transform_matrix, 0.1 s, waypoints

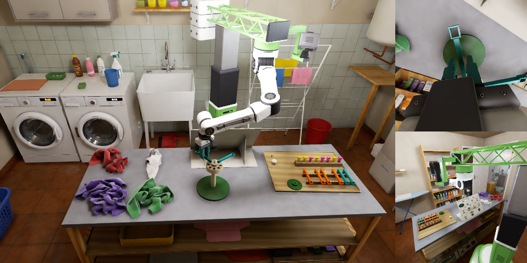R 530 -494 193, 0 0 -100, -23 97 0, 24. Base. Camera 1477 -1005 1074, -74 37 -56, 44 90 0
matrix: -0.972 -0.234 0.002 0.530 -0.234 0.972 0.000 -0.494 -0.002 0.000 -1.000 0.193; gripper: 0.024
base: 0.000 0.000 0.000

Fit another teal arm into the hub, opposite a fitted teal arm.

matrix: -0.972 -0.234 0.002 0.530 -0.234 0.972 -0.001 -0.494 -0.002 -0.001 -1.000 0.208
base: 0.000 0.000 -0.001
